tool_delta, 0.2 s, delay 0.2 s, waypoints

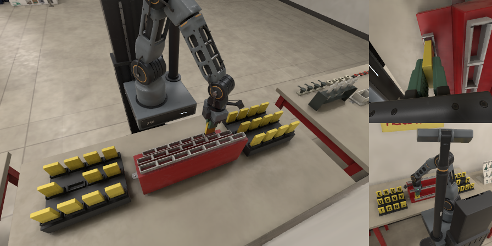R 149 558 484, 1 100 0, 39 0 -92, 11. Base. Camera 658, 5 76 65, 100 -6 0

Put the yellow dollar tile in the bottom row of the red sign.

R500500520499499500489
